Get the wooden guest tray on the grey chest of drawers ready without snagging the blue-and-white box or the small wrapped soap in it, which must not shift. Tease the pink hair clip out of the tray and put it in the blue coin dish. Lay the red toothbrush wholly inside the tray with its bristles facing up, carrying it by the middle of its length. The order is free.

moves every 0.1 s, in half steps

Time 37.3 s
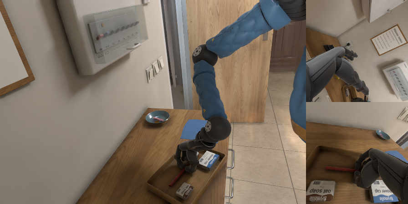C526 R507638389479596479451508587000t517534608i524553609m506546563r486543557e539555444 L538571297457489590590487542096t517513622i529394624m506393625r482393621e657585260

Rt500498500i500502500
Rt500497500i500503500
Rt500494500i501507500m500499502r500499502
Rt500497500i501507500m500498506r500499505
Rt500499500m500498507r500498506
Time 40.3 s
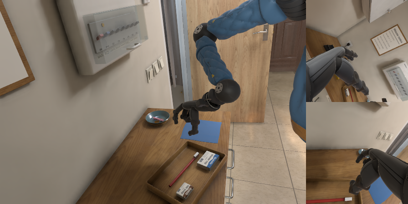C526 R511609412463593494454487588039t517508616i527584618m506543575r487541566e544539462 L538571297457489590590487541096t517513622i529394624m506393625r482393621e657585260

hold
hold
hold
hold
hold
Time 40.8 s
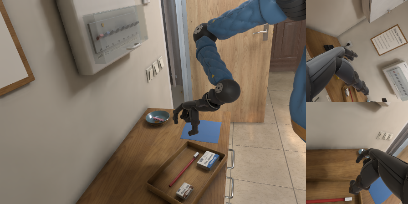C526 R511609412463593494454487588039t517508616i527584618m506543575r487541566e544539462 L538571297457489590590487542096t517513622i529394624m506393625r482393621e657585260

done
